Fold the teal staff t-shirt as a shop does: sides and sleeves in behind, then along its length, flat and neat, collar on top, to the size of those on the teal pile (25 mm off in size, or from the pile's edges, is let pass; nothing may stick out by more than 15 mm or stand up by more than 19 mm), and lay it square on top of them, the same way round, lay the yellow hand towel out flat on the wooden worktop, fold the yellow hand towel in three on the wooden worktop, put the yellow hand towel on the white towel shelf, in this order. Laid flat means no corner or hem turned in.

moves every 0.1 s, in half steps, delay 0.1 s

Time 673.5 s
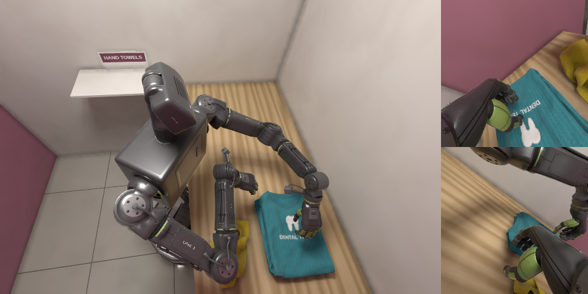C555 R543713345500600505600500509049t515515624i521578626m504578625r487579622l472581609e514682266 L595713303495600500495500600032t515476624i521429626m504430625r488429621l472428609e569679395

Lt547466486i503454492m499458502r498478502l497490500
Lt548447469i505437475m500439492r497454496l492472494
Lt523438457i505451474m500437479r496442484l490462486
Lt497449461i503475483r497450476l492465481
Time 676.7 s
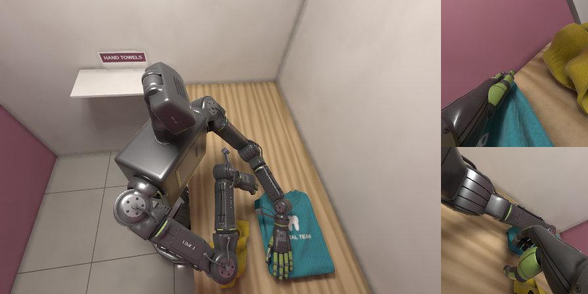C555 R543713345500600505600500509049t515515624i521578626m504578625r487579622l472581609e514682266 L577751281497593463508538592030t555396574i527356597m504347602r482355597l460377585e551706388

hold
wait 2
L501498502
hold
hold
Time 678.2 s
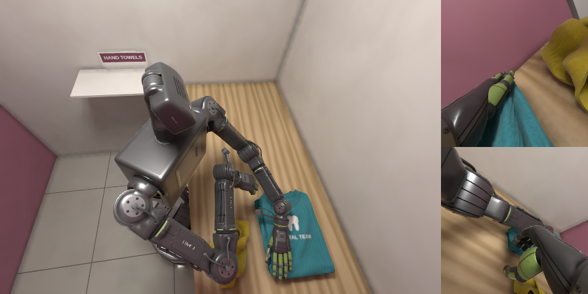C555 R543713345500600505600500509049t515515624i521578626m504578625r487579622l472581609e514682266 L577753281497593463508538592030t555396574i527356597m504347602r482355597l460377585e550707387

L497506499
L498506501
L498504501
L497504499
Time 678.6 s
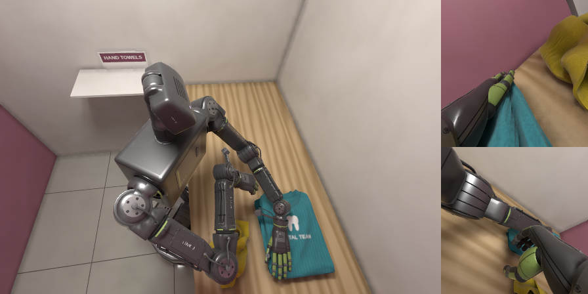C555 R543713345500600505600500509049t515515624i521578626m504578625r487579622l472581609e514682266 L577755281497593463508538592030t555396574i527356597m504347602r482355597l460377585e549707387

L497504499
L498504501
L498506501
L498506501
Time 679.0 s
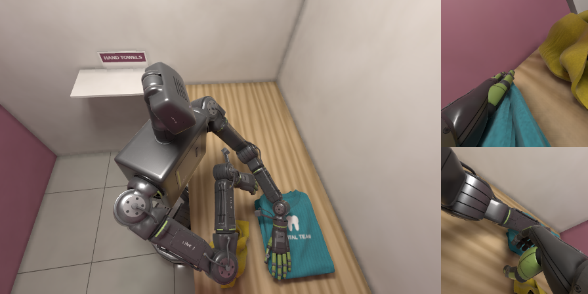C555 R543713345500600505600500509049t515515624i521578626m504578625r487579622l472581609e514682266 L577756281497593462508538592030t555396574i527356597m504347602r482355597l460377585e549708386

L498506501
hold
Lt500499500
hold
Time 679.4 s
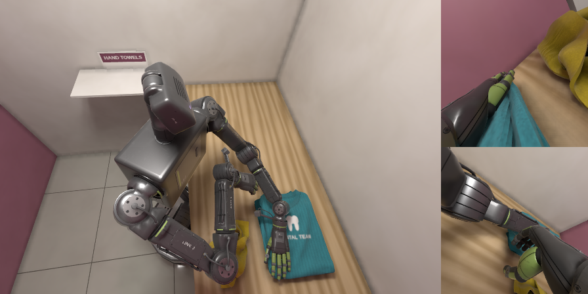C555 R543713345500600505600500509049t515515624i521578626m504578625r487579622l472581609e514682266 L577757281497593462508538592030t555396574i527356596m504347602r482355597l460377585e548708386

hold
Lt499500501l500501501
Lt500500501
L498494501t501501501i499501501m501500500r500500501
L498488501t500500501
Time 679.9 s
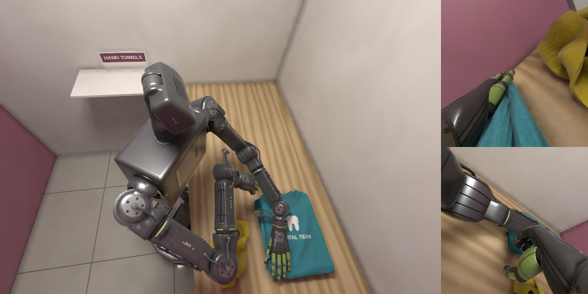C555 R543713345500600505600500509049t515515624i521578626m504578625r487579622l472581609e514682266 L577757281497593462508538592030t556396575i527356596m504347602r482355597l460377585e549708386

L498480501
L499472503t499500500
L499462503503500501500t499499499
L499456506503498501500
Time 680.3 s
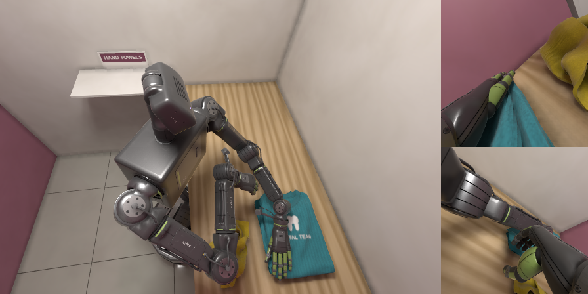C555 R543713345500600505600500509049t515515624i521578626m504578625r487579622l472581609e514682266 L578751282497593464508537593029t555396575i526357597m505347602r482355598l460378586e551706388

L505456507503494501500i501500500
L510456508504490499500
L516456509504490499500t501500500
L521460510506490501500
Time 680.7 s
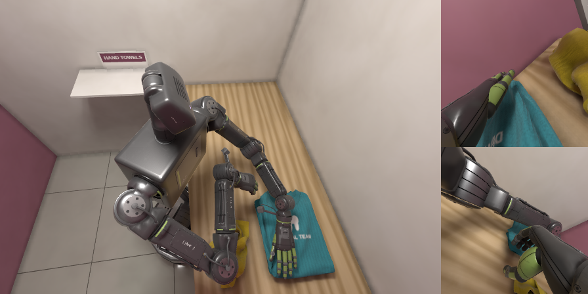C555 R543713345500600505600500509049t515515624i521578626m504578625r487579622l472581609e514682266 L581741284499594467502533594029t556396574i527357597m505347602r482355598l460378586e554703392

L526464509504490499500
L526470509504492499500t497499500
L520476508503494501500t496499500
L516480506503494501500t497499500
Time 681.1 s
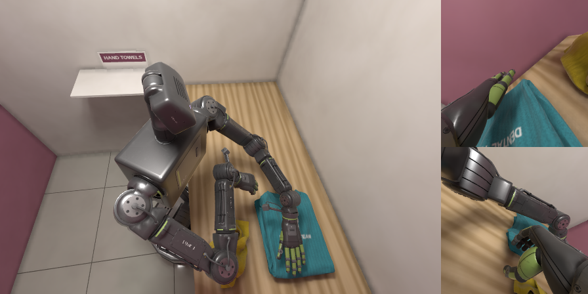C555 R543713345500600505600500509049t515515624i521578626m504578625r487579622l472581609e514682266 L586736286501595469497531595029t554396574i527357597m505347602r482355598l460378586e557699393

L509488503t501501500
L504494502
Lt502501500
hold
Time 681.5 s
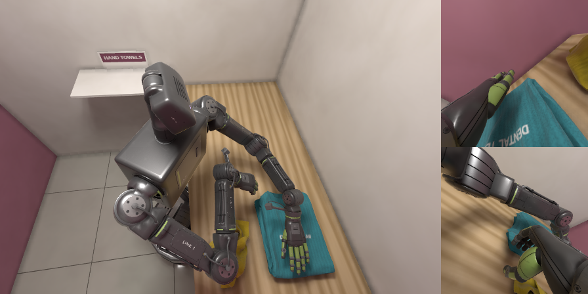C555 R543713345500600505600500509049t515515624i521578626m504578625r487579622l472581609e514682266 L588735286501595470495530595029t555396574i527357597m505347602r482355598l460378586e558699393

hold
L502498499499496498500
L509498499499490498500
L516498499497484499500
L524500496497480499500
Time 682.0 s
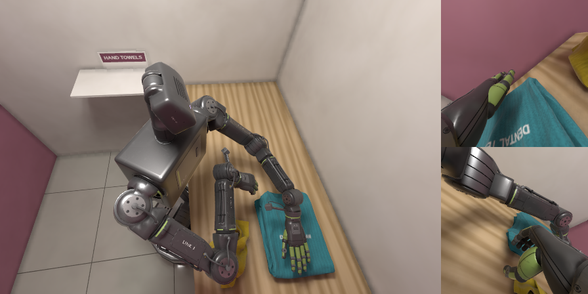C555 R543713345500600505600500509049t515515624i521578626m504578625r487579622l472581609e514682266 L589735286503595469491531595029t556396574i527357597m505347602r482355598l460378586e557699393

L532504493497476499500
L538506491496472498500
L542508491496470498500
L546510490496470498500
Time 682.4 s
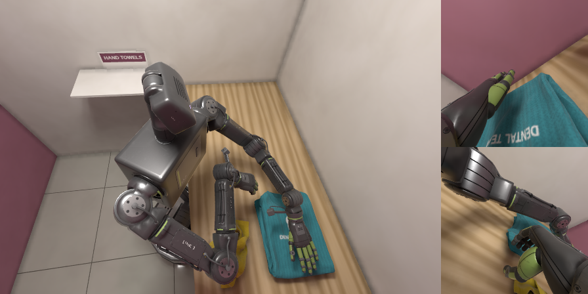C555 R543713345500600505600500509049t515515624i521578626m504578625r487579622l472581609e514682266 L599737284510594468470533589029t556396574i527357597m505347602r482355598l460378586e556701390

L556512486496470498500
L562516484497472495500
L558520482497474495500
L546526486495476496500
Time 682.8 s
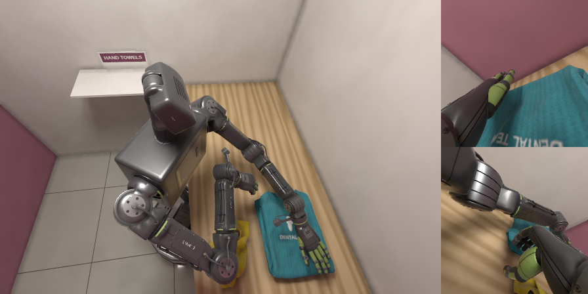C555 R543713345500600505600500509049t515515624i521578626m504578625r487579622l472581609e514682266 L611740282518593469454536581029t555396574i527357597m505347602r482355598l460378586e553701381

L524532493498484497500
L504536499
L498532501
L498528501
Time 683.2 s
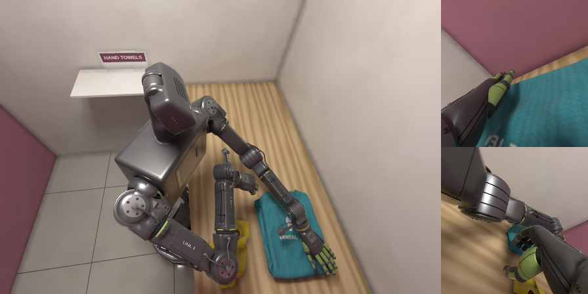C555 R543713345500600505600500509049t515515624i521578626m504578625r487579622l472581609e514682266 L616748280521593469447537576029t555396574i527357597m505347602r482355598l460378586e551702376

L497522499
L497518499
L497518499
L498516501
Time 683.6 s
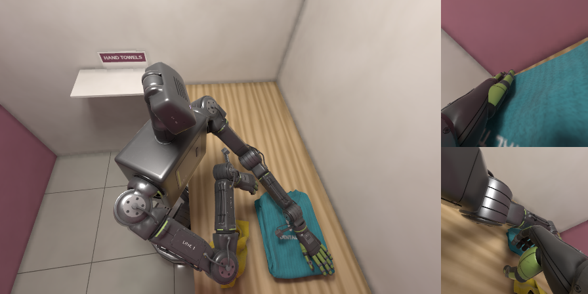C555 R543713345500600505600500509049t515515624i521578626m504578625r487579622l472581609e514682266 L616753280522593469447538576029t555396574i527357597m505347602r482355598l460378586e550702374

L497512499
L497510499
L496510501
L497508502
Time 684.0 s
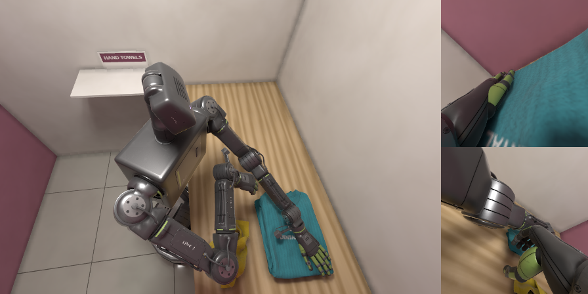C555 R543713345500600505600500509049t515515624i521578626m504578625r487579622l472581609e514682266 L616756280522593469447538576029t555396574i527357597m505347602r482355597l460377585e550702373

L497506502r500500499
hold
Lr501501501
hold
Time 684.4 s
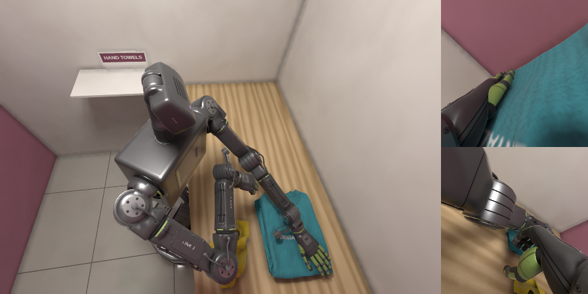C555 R543713345500600505600500509049t515515624i521578626m504578625r487579622l472581609e514682266 L616757280522592469448538576029t555396574i527357597m505347602r482354596l460377585e550702373

Lr501502502
hold
Lt500500501
Lr500501501
hold
Lr500501502
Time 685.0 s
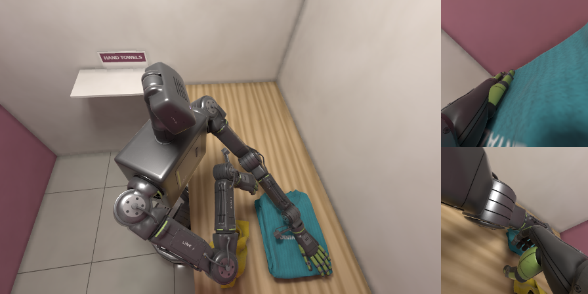C555 R543713345500600505600500509049t515515624i521578626m504578625r487579622l472581609e514682266 L616757280522592469448538576029t556396574i527357597m505347602r483355597l460377585e550702373

hold
L497490502t501501500
L497478502
L497464502
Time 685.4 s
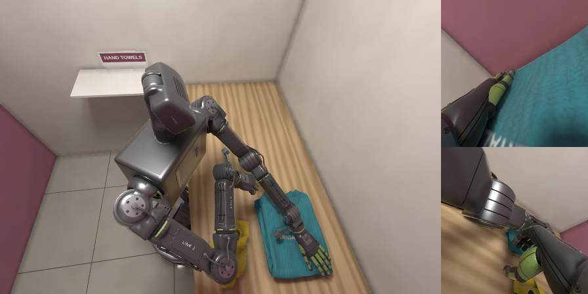C555 R543713345500600505600500509049t515515624i521578626m504578625r487579622l472581609e514682266 L616755280522593469447538576030t556397574i527357597m505347602r483356598l460377585e550702374

L496452501t500499500r500500499
L496454505500504500500e517490522
L496464515500510500500r500499499
L493476536498516501500
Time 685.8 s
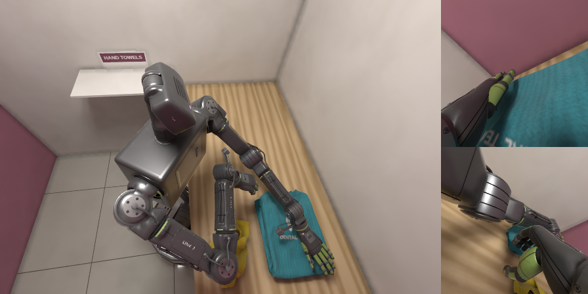C555 R543713345500600505600500509049t515515624i521578626m504578625r487579622l472581609e514682266 L616747282521593469450538578029t556396574i527357597m505347602r483356597l460378586e553701379

L489490558498520501500
L486496579500520500500
L483496592500522500500
L482496595499522503500
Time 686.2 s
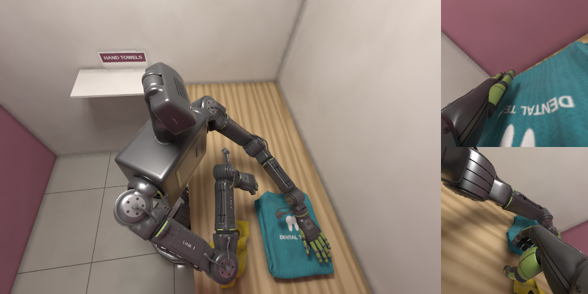C555 R543713345500600505600500509049t515515624i521578626m504578625r487579622l472581609e514682266 L613746297516592465463538585029t556396574i527357597m505347602r483355598l460378586e557700398

L485496588499522503500
L488498571500522500500
L492500552500520500500
L494510526498514501500
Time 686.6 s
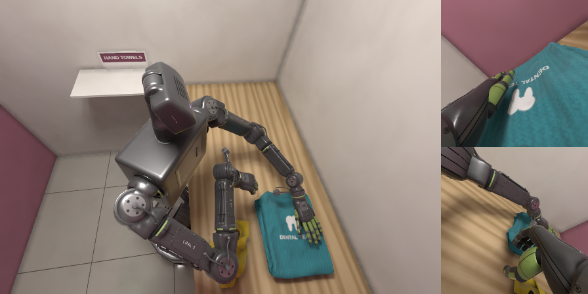C555 R543713345500600505600500509049t515515624i521578626m504578625r487579622l472581609e514682266 L611746314510592463477539589029t556396574i527357597m505347602r483355598l460378586e557698411

L496522508499508503500
L497526499
L497526499
L497524499
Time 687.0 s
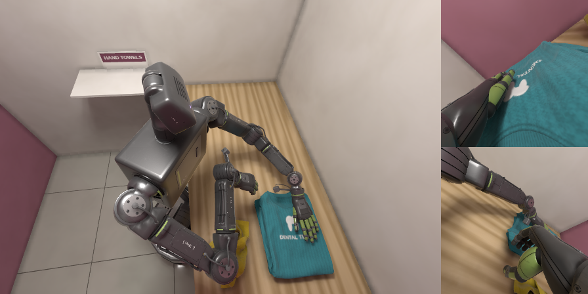C555 R543713345500600505600500509049t515515624i521578626m504578625r487579622l472581609e514682266 L611751314508592462479539590029t556396574i527357597m505347602r483355598l460378586e555701409

L498522501
L497518499
L497516499
L499514498
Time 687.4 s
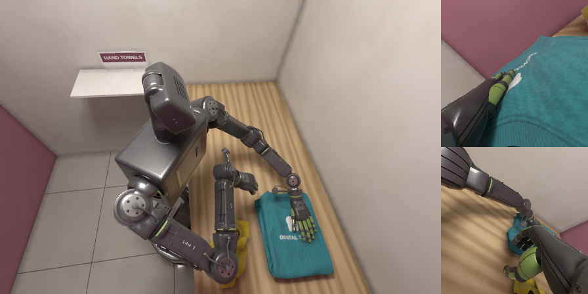C555 R543713345500600505600500509049t515515624i521578626m504578625r487579622l472581609e514682266 L611756314508592462479539590029t556396574i527357597m505346601r483355597l460378585e554703407

L497514499m499500500
L497514499502500499500i499500500
L497514499m499501501
Lm499501502
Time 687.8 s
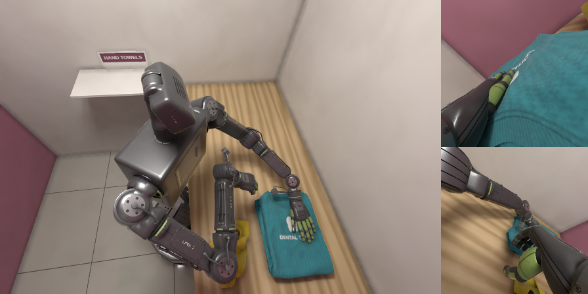C555 R543713345500600505600500509049t515515624i521578626m504578625r487579622l472581609e514682266 L611758314509591461479540589030t555396574i527355595m505345600r483354596l460377585e553704406

Li499502502m499502503
Li499502503r499502502
Lt501501501m499503504
Lr499503502
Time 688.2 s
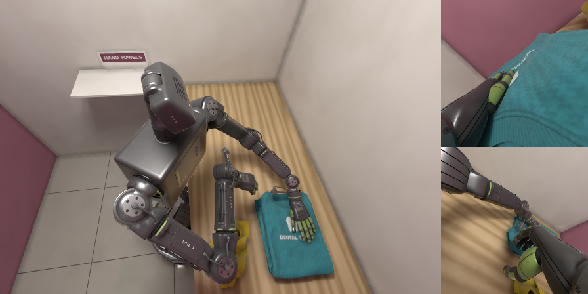C555 R543713345500600505600500509049t515515624i521578626m504578625r487579622l472581609e514682266 L611758314509591460479541589031t555396574i526355595m504345601r482354596l460377585e552705406

Li500503503m499503504
Li500503503m499502503r500503503
Li500503503m499501501
hold
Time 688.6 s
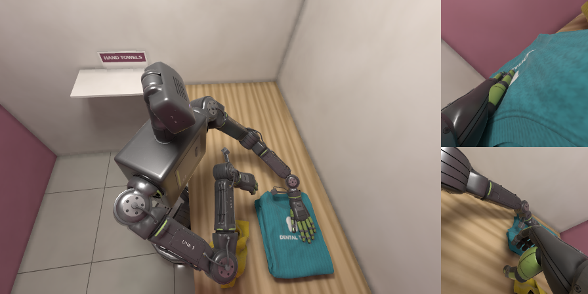C555 R543713345500600505600500509049t515515624i521578626m504578625r487579622l472581609e514682266 L611757314509591460479541589030t555396574i527356596m504346602r482355597l460377585e552705406

Li500503503
hold
L496502501i500503503m500501499
L496490501m500500499r499502503
L496474501i500502503m500500498
L497462502m500500497
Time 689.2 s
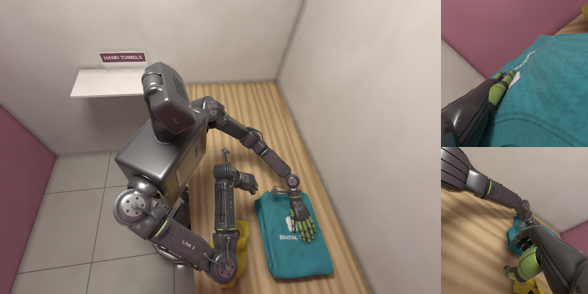C555 R543713345500600505600500509049t515515624i521578626m504578625r487579622l472581609e514682266 L611755314508592461479539589028t556396575i527358598m504348604r482357599l460378585e553703408

L497454502503502501500i500500501m500498495r500499500
L494456509502504499500i500499498m500497496r501498498
L487468531500508500500i500498498m500499499
L480484555501512502500
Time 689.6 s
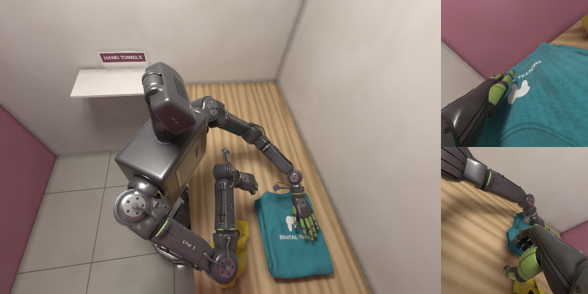C555 R543713345500600505600500509049t515515624i521578626m504578625r487579622l472581609e514682266 L609747317507592462482539591030t556396575i527358598m504345600r482355598l460378586e555700413

L474490571500514500500i500499499m500502502
L470492576500514500500i500500499
L475494566500514500500i500499499e486488551
L481498550500512500500i500500499
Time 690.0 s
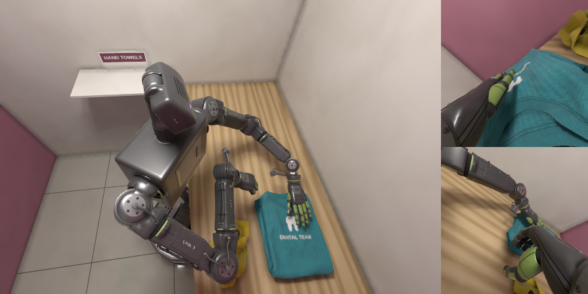C555 R543713345500600505600500509049t515515624i521578626m504578625r487579622l472581609e514682266 L604745333504592461492539592030t556396575i527356596m504347601r483355598l460378586e551698426

L489510527501508502500
L496522508i500501501
L496528498
L498528497
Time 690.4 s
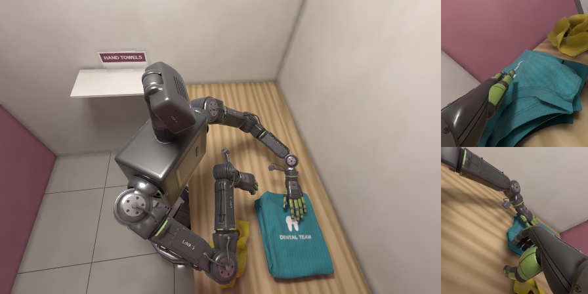C555 R543713345500600505600500509049t515515624i521578626m504578625r487579622l472581609e514682266 L603750337501592462495538592030t556396575i527356597m504347601r483355598l460378586e550699427

L499524498
L498520501
L497518499
L497516499
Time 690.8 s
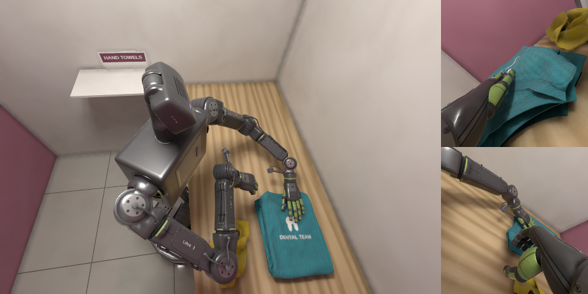C555 R543713345500600505600500509049t515515624i521578626m504578625r487579622l472581609e514682266 L603755337502592462495538592030t556396575i527357597m504347601r483355598l460378585e549702425

L497514499
L497514499
L497514499
L497514499m500501503
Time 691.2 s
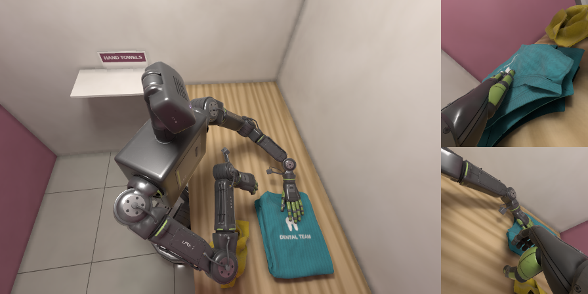C555 R543713345500600505600500509049t515515624i521578626m504578625r487579622l472581609e514682266 L603757336502592460495540592031t556396575i527355595m504345600r483354596l460377585e548703423

Li500502502r500502502l500500501
L496510501i500503503m500503504
Lm500504505r499503503
Li500504504r499504503l500501501
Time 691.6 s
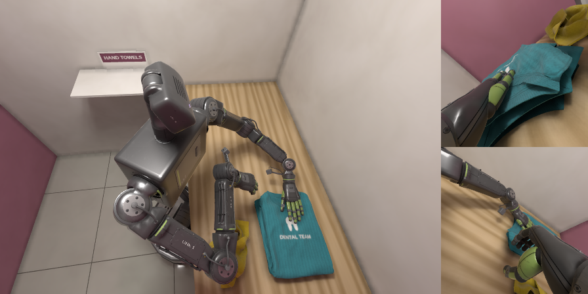C555 R543713345500600505600500509049t515515624i521578626m504578625r487579622l472581609e514682266 L603758336502591459495541591032t556396575i527355595m504345600r483354596l460376584e548704423

Li500504505m501504505r499504504
hold
Ll500502502
Li500504505m500504504r499503504
L496508501
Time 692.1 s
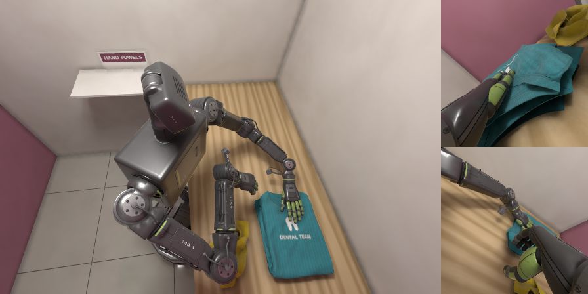C555 R543713345500600505600500509049t515515624i521578626m504578625r487579622l472581609e514682266 L603757336502591459495541591031t556396575i527356596m504345601r482355596l460377585e548704423

L496500501m501505505r499503504
L496490501i500504505m501505505l500502501
L496476501
L496462501i500503503
